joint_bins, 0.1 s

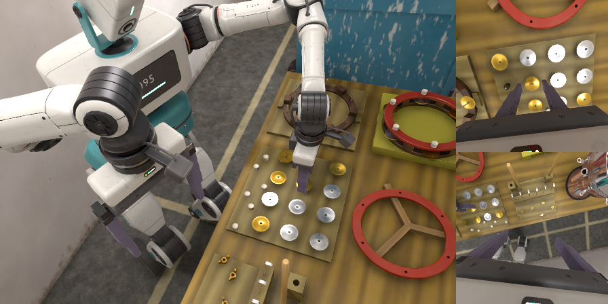R joints 140 29 -118 76 -49 101 -140, 470 -200 318, 0 0 -100, 0 -100 0, 128. L joints 107 35 -115 93 -76 75 -105, 495 179 41, 0 0 -100, 37 -93 0, 56. Torso joints 245. Base. Camera 782 -298 820, -50 41 -76, 72 69 -11

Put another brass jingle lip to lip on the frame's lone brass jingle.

128 128 128 128 128 128 128 255 126 128 127 128 127 126 128 111 128 128 128 128
